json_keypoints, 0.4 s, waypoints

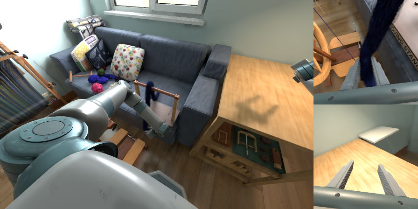R 933 -378 984, 82 -41 -39, -54 -78 -31, 70. L 434 327 488, 10 59 -80, 99 -17 0, 31. Base. Head 32 49. Camera 122 41 1298, 56 35 -75, 52 -85 0
{"right": {"points": [834.2, -328.2, 1031.5, 957.3, -342.6, 998.3, 908.2, -413.1, 970.1]}, "left": {"points": [422.3, 255.3, 583.9, 459.5, 322.2, 488.0, 409.0, 330.9, 488.2]}, "base": [0.0, 0.0, 0.000], "head": [0.550, 0.849]}

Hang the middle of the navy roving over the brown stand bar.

{"right": {"points": [834.4, -328.1, 1031.7, 957.3, -342.5, 998.3, 908.2, -413.0, 970.2]}, "left": {"points": [431.9, 256.2, 537.4, 467.5, 323.1, 441.3, 420.7, 331.3, 441.4]}, "base": [0.2, 0.1, 0.000], "head": [0.548, 0.849]}
